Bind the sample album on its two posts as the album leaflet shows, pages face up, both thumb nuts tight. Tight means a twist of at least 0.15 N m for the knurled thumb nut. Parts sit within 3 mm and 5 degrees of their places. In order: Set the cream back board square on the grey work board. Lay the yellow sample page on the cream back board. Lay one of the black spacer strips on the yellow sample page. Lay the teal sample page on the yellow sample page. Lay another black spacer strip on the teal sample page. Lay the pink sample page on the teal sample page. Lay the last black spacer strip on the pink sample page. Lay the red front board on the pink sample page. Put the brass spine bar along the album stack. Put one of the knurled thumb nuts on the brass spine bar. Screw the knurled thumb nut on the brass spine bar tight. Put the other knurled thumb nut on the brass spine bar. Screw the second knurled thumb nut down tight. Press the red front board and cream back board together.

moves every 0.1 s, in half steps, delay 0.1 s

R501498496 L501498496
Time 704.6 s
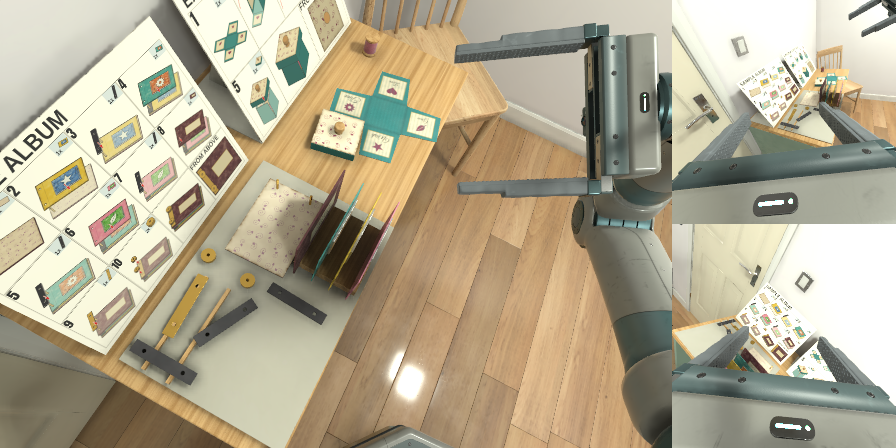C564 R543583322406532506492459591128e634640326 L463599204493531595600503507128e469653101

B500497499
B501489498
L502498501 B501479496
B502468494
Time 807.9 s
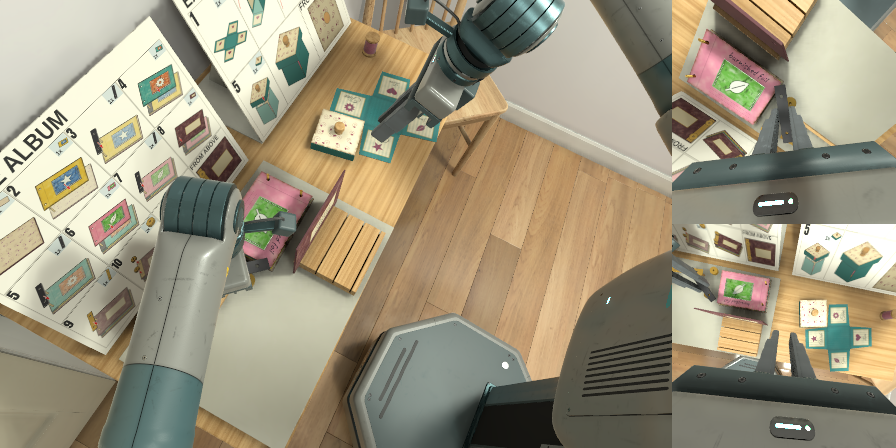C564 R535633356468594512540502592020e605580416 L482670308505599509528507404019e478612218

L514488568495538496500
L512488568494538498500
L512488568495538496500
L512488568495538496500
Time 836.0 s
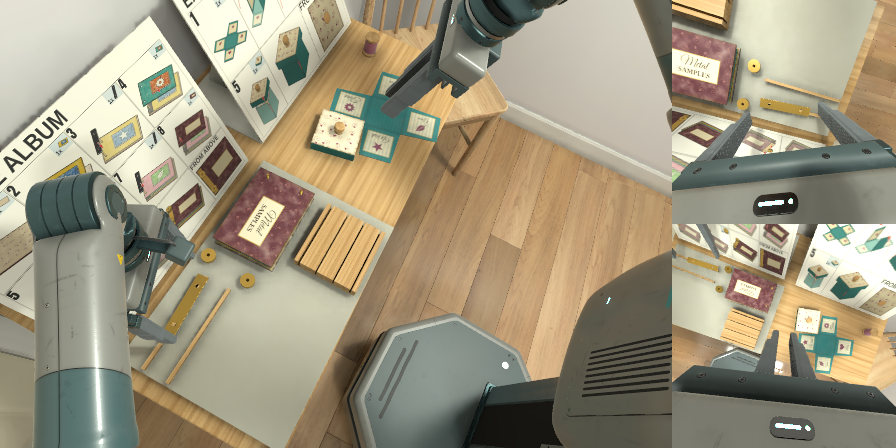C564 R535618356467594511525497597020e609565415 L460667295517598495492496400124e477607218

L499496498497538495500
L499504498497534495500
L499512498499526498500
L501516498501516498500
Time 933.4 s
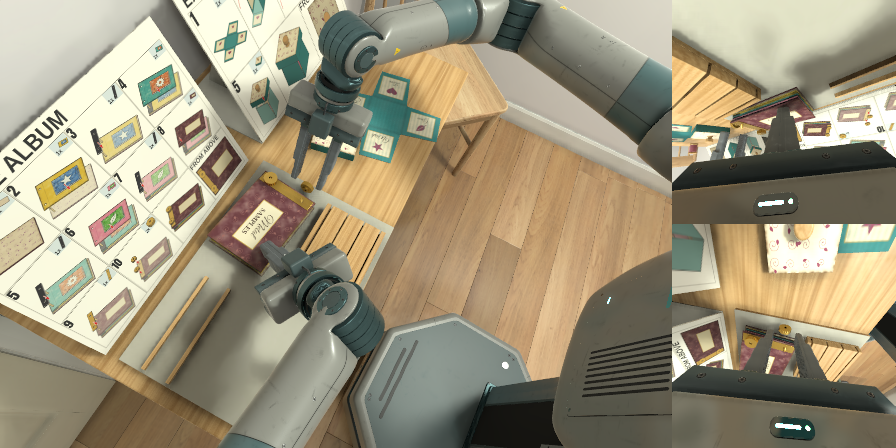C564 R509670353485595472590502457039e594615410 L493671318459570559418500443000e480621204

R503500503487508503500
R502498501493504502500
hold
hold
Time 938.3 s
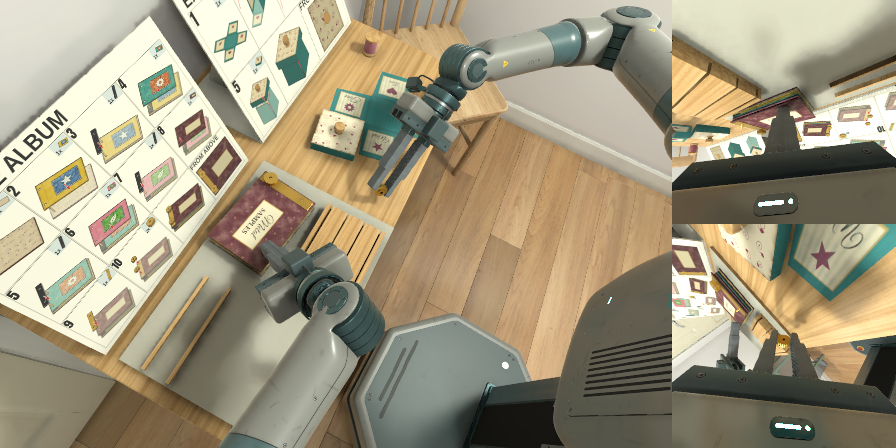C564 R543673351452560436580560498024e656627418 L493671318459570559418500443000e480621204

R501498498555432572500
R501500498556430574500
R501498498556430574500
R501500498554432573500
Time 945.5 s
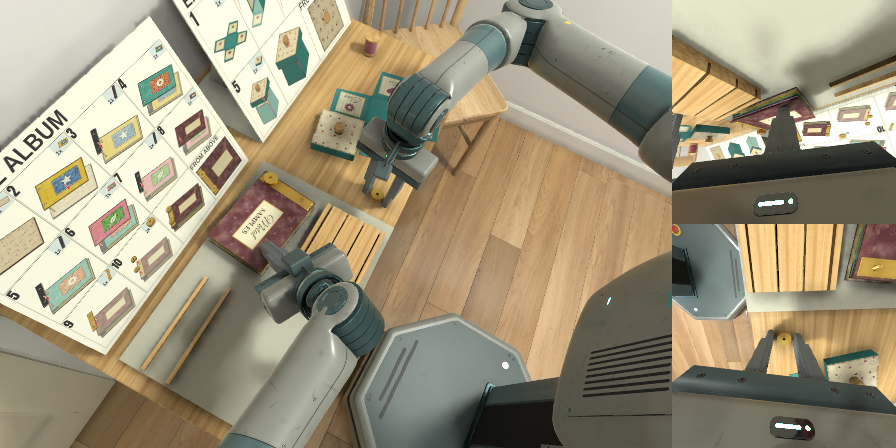C564 R544681353500600500420500560037e604624412 L492671318459570559418500443000e480621204

hold
R501498498
hold
hold
hold
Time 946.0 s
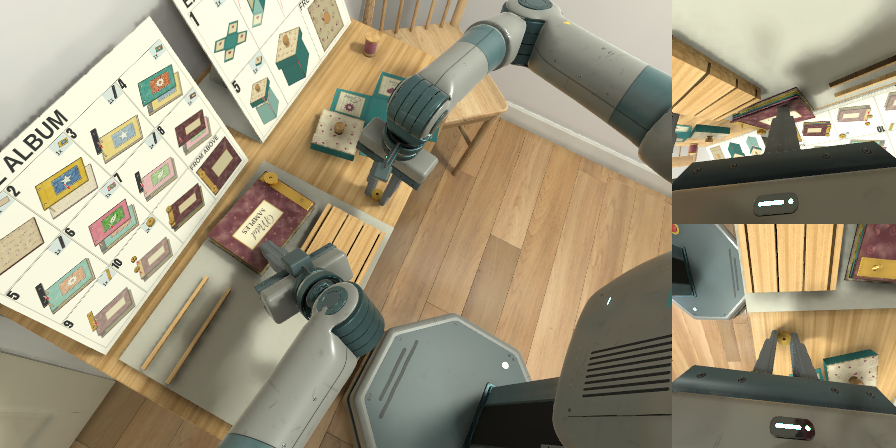C564 R544681353500600501420500560023e604624412 L492671318459570559418500443000e480621204

R499488498
R491476495500498500500
R469464491500492500500
R446456485500482500500
R419456477500470500500
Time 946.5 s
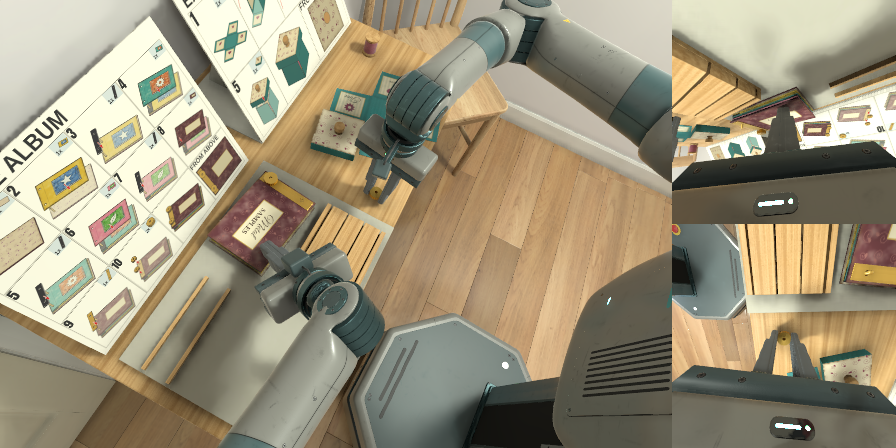C564 R542678352500600500419500559023e601623411 L493671318459570559418500443000e480621204

R400460470500460500500e410454464
R388464469500456500500e404440458
R386464468499454502500e409446454
R390464469499454502500e413458446
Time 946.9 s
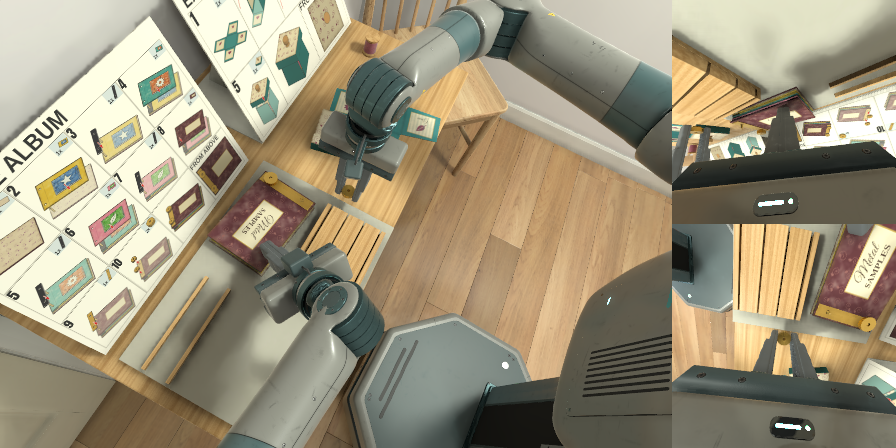C564 R526671347501600500408501540023e586615405 L492671318459570559418500443000e480621204

R398468471501454502500
R419474477501462502500
R444482484501466502500
R471490492499460502500
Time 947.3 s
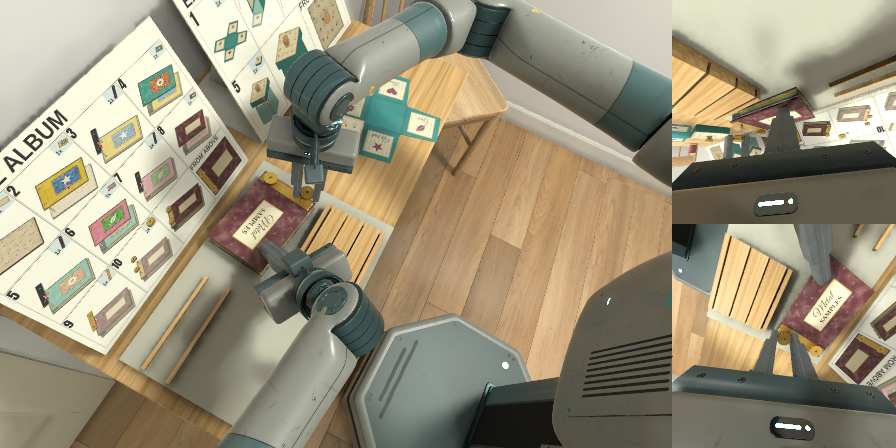C564 R507666342501600500401501513023e572608395 L492671318459570559418500443000e480621204

R488496497499444502500
R498498499499416502500
R502498501500392500500
R502496501500376500500
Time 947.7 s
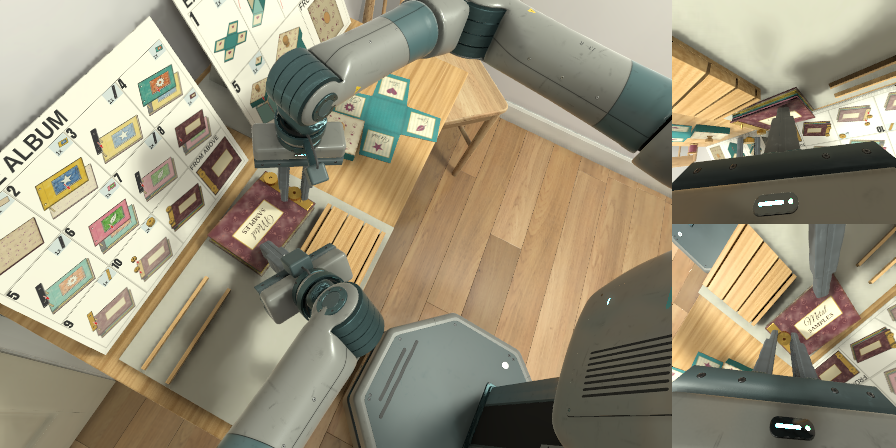C564 R503665341500600500402500479023e569606393 L492671318459570559418500443000e480621204

R502498501500370500500
R502498501500370500500
R502498499500370500500
R502498499500370500500
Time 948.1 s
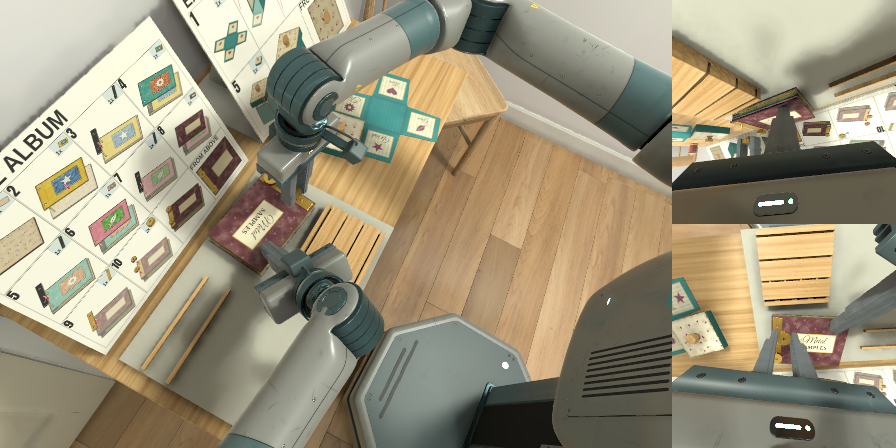C564 R503664341500600500446500416023e569604394 L492671318459570559418500443000e480621204

R502498501500372500500
R504498501502390501500
R502498501502416501500
R502502499500450500500
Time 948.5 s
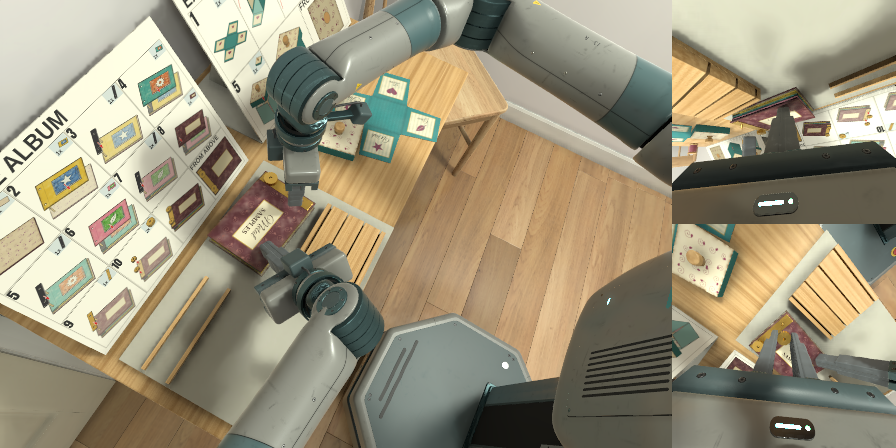C564 R503664341500600500520500402023e569603394 L492671318459570559418500443000e480621204

R502508499
R502512499500494500500
R502512501
hold
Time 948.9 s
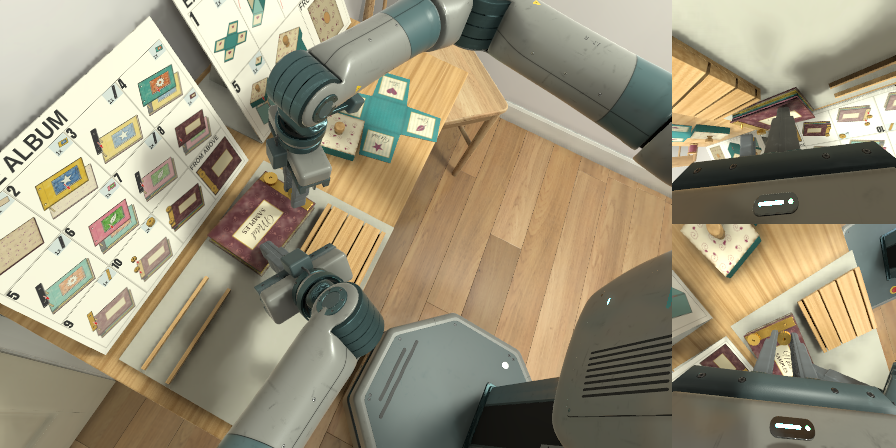C564 R503666341500600500541500409023e569603394 L492671318459570559418500443000e480621204

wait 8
R502498501
hold
hold
R509500505
R517502507
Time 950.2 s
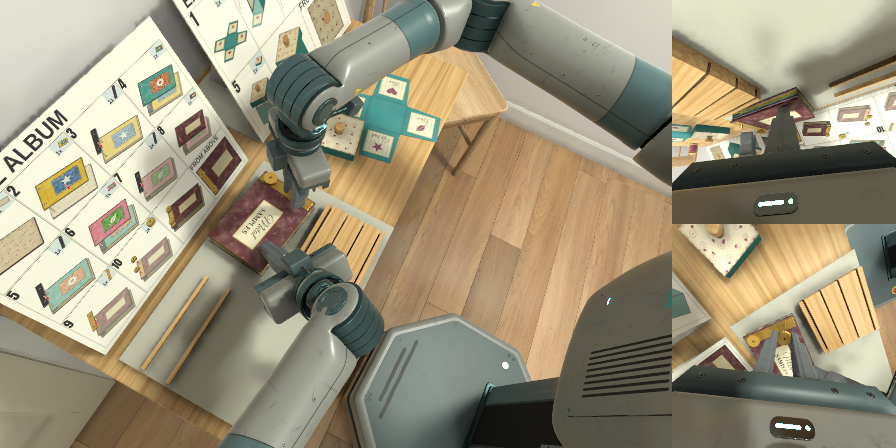C564 R503667341500600500541500409023e569603394 L492671318459570559418500443000e480621204

R520504510
R520506510
R515506506
R508508502
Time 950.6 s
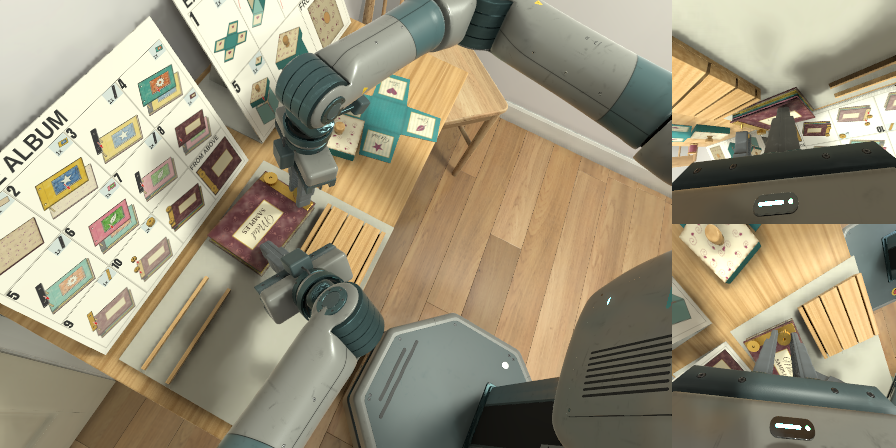C564 R506668343500600500541500409023e572604396 L492671318459570559418500443000e480621204

R504508501
R502510499
R502510501
R502510501
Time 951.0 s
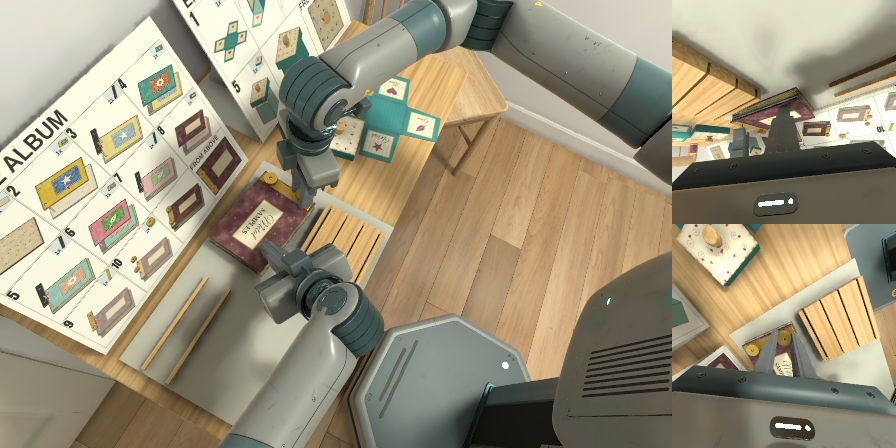C564 R507669343500600500541500409023e572605397 L492671318459570559418500443000e480621204

R502508501
R502508501
R502508501
hold
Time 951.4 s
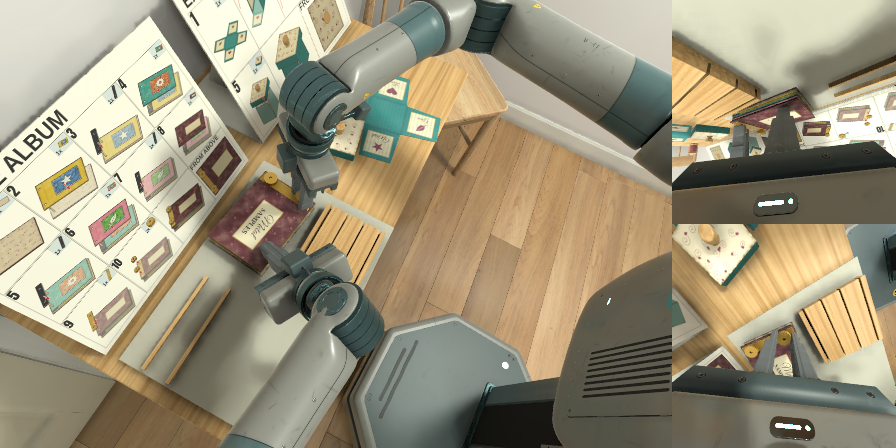C564 R507671343500600500541500409023e573606397 L492671318459570559418500443000e480621203

hold
hold
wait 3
R502498501500522500500
R502498501500548500500
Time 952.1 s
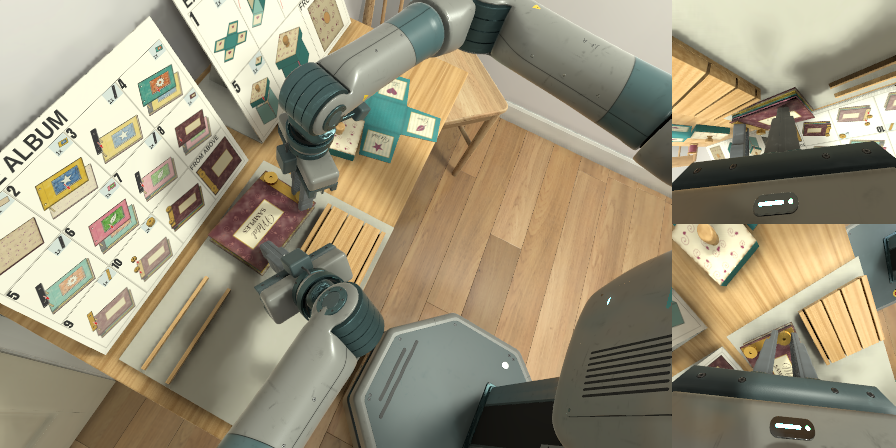C564 R507672343500600500541500409023e573606397 L492671318459570559418500443000e480621204

R502498501500582500500
R502498499500608500500
R502498499500624500500
R502498499500628500500
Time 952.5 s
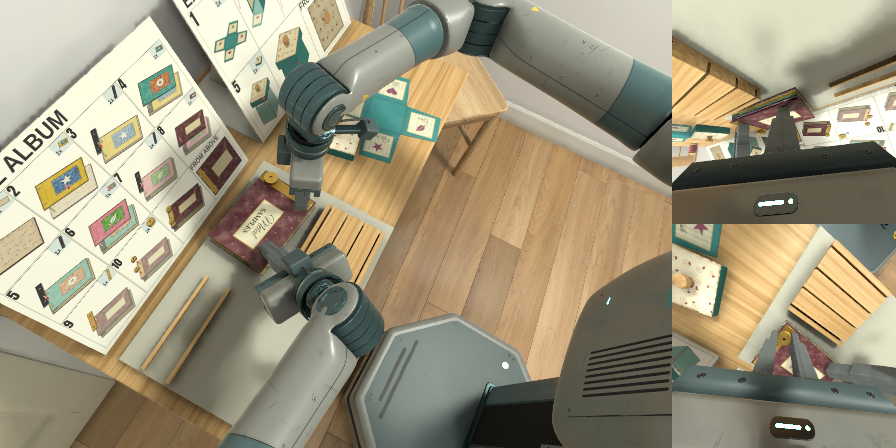C564 R507672343500600500489500401023e573607396 L492671318459570559418500443000e480621204

R502498499500628500500
R501498498500630500500
R501498498500630500500
R500498500500630500500
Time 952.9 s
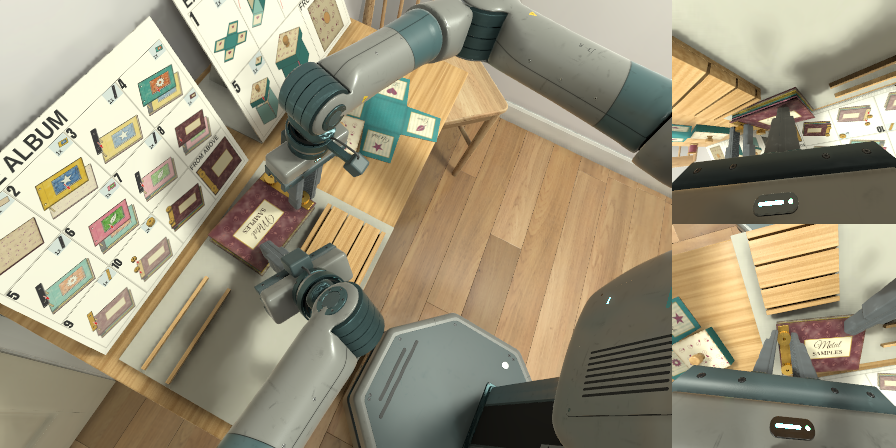C564 R507672343500600500421500439023e573610396 L493671318459570559418500443000e480621204

R502498501500630500500
R502498501500630500500
R502498499500630500500
R502498499500630500500
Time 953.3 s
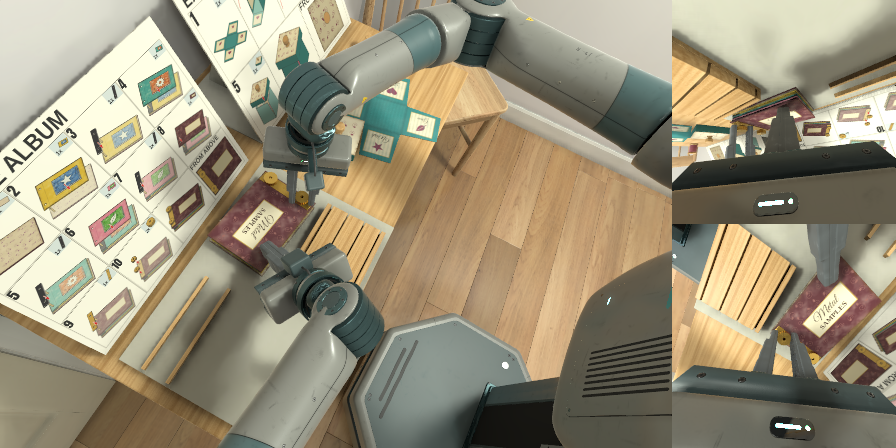C564 R507672343500600500401500515023e573612396 L492671318459570559418500443000e480621204

R502498499500630500500
R501498498500630500500e498526491
R501498498500630500500
R501498498500630500500
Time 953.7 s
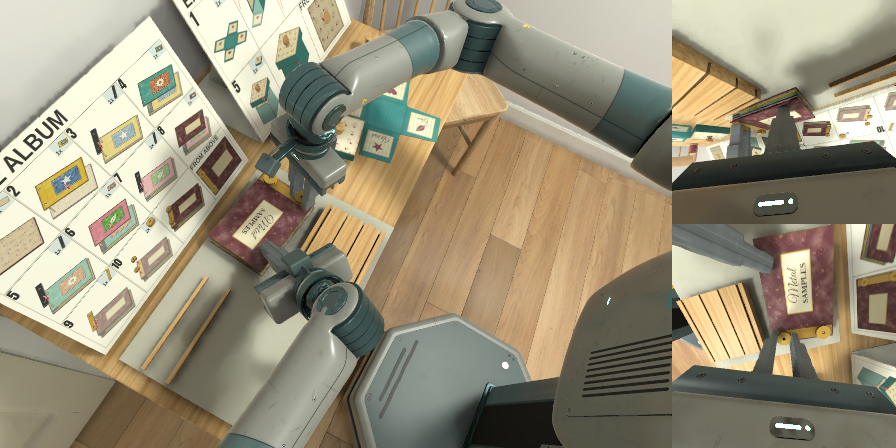C564 R507672343500600500443500582023e573616395 L492671318459570559418500443000e480621204

R502498499500630500500
R502498499500630500500
R502498501500630500500
R502498501500630500500
